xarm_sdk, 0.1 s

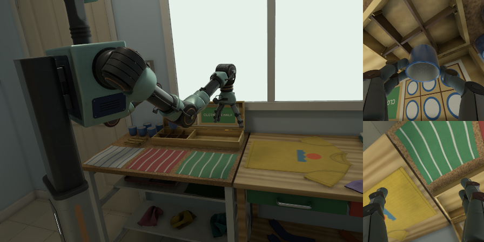R 608 -129 205, 0 0 -100, 0 100 0, 126, tips 0 -75 146, 12 74 147, -12 74 147. L 616 338 129, 39 -4 -92, 10 100 0, 51, tips 0 35 145, 12 -34 147, -12 -34 146. Base. Camera -257 -913 599, 57 76 -30, 77 -62 -10
right.set_servo_cartesian([607.5, -129.3, 205.1, -179.9, -0.1, 180.0])
right.set_gripper_position(850)
right.move_thumb(0.0, -74.9, 145.6)
right.move_index(11.5, 73.6, 146.7)
right.move_middle(-11.5, 73.6, 146.7)
left.set_servo_cartesian([616.1, 338.2, 128.6, -179.7, 23.2, 174.6])
left.set_gripper_position(346)
left.move_thumb(0.0, 34.7, 145.3)
left.move_index(11.5, -34.0, 146.7)
left.move_middle(-11.5, -33.7, 146.3)
base.move(0.0, 0.0, 0.0)

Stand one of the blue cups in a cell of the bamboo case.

right.set_servo_cartesian([607.3, -129.3, 205.2, -180.0, 0.0, 180.0])
left.set_servo_cartesian([635.1, 306.3, 128.2, -179.6, 23.1, 172.1])
left.set_gripper_position(246)
left.move_thumb(0.0, 19.1, 141.9)
left.move_index(11.5, -21.6, 144.3)
left.move_middle(-11.5, -22.0, 144.4)
base.move(0.0, -0.1, 0.0)
